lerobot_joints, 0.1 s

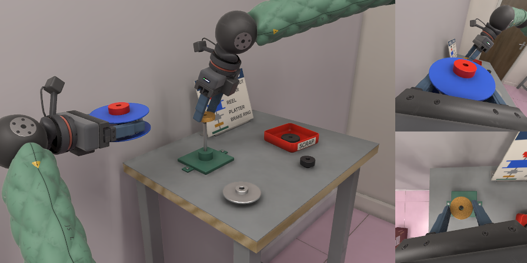R joints -51 144 52 98 -79 60 51, 887 -197 135, 40 2 -92, 6 -100 0, 51. L joints 59 11 -18 75 -79 84 -50, 941 13 170, -6 -99 -14, -100 6 0, 87. Torso joints 459. Camera 417 439 418, 57 -73 -39, -80 -60 -4
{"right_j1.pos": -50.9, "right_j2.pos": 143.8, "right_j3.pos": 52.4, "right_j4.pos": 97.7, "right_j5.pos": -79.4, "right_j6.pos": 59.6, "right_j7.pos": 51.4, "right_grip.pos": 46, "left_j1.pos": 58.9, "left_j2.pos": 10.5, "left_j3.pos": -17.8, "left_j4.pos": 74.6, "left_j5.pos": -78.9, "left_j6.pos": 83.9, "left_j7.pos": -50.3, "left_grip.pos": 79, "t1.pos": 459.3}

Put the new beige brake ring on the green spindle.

{"right_j1.pos": -51.1, "right_j2.pos": 143.9, "right_j3.pos": 52.2, "right_j4.pos": 97.9, "right_j5.pos": -79.7, "right_j6.pos": 59.2, "right_j7.pos": 51.7, "right_grip.pos": 43, "left_j1.pos": 58.9, "left_j2.pos": 10.5, "left_j3.pos": -17.8, "left_j4.pos": 74.6, "left_j5.pos": -78.9, "left_j6.pos": 83.9, "left_j7.pos": -50.3, "left_grip.pos": 74, "t1.pos": 459.3}
